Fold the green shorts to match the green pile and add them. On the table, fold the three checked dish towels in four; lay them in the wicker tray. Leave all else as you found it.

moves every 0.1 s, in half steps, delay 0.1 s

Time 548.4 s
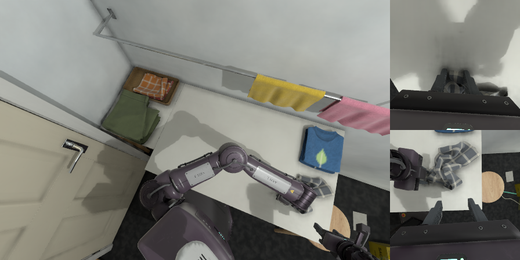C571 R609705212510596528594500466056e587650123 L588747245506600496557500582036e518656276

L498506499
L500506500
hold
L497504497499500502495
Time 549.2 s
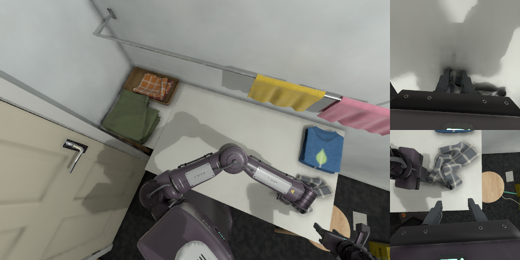C571 R609705212510596528594500466056e587650123 L589748246507600497557499582024e519657276

L495504496499502502503
hold
L496506499499500502497
hold
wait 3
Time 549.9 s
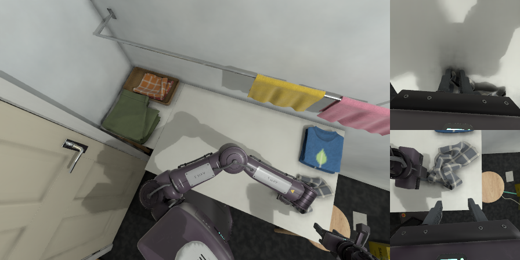C571 R609705212510596528594500466056e587650123 L589748246506600497557499582018e519657276

hold
L497504497499502502494
hold
L496506499
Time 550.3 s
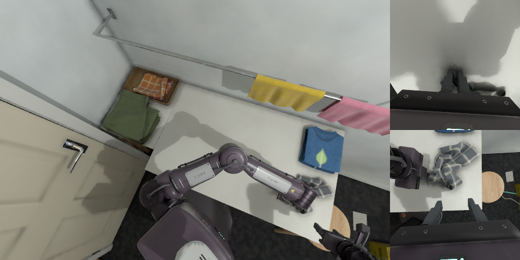C571 R609705212510596528594500466056e587650123 L589748246506600496557499582009e519657276

hold
L496506499500500500497
hold
L496506499499500502503
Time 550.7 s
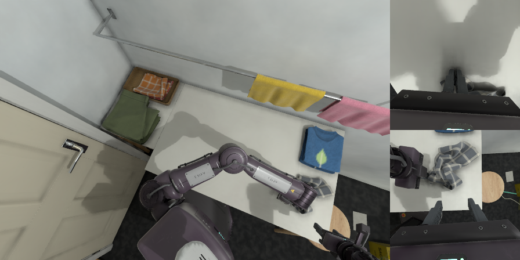C571 R609705212510596528594500466056e587650123 L589748246507600496557499582004e519657276

hold
L497506500500500500495
hold
hold
